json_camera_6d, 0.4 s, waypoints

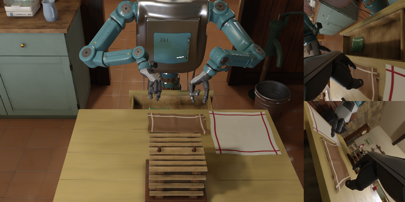R 11 -18 1453, -1 99 15, 50 13 -85, 24, tips 15 20 124, 15 74 125, 6 44 75. L 216 -4 1436, 0 100 7, 82 4 -57, 24, tips 15 -20 124, 15 -74 125, 6 -44 75. Base. Camera 1779, 0 -78 -62
{"right": {"position": [0.011, -0.018, 1.453], "rotation": [0.864, -0.070, 0.499, 0.504, 0.134, -0.853], "gripper": 0.024, "thumb": [0.015, 0.020, 0.124], "index": [0.015, 0.074, 0.125], "middle": [0.006, 0.044, 0.075]}, "left": {"position": [0.216, -0.004, 1.436], "rotation": [0.570, -0.054, 0.820, 0.821, 0.043, -0.569], "gripper": 0.024, "thumb": [0.015, -0.020, 0.124], "index": [0.015, -0.074, 0.125], "middle": [0.006, -0.044, 0.075]}, "base": [0.000, 0.000, 0.000]}

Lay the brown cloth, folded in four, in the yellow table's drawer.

{"right": {"position": [0.040, -0.010, 1.451], "rotation": [0.549, -0.171, 0.818, 0.836, 0.118, -0.536], "gripper": 0.025, "thumb": [0.015, 0.019, 0.124], "index": [0.015, 0.075, 0.125], "middle": [0.006, 0.044, 0.074]}, "left": {"position": [0.194, 0.038, 1.388], "rotation": [0.292, -0.330, 0.898, 0.956, 0.094, -0.276], "gripper": 0.025, "thumb": [0.015, -0.019, 0.124], "index": [0.015, -0.074, 0.125], "middle": [0.006, -0.044, 0.074]}, "base": [0.000, 0.000, 0.000]}
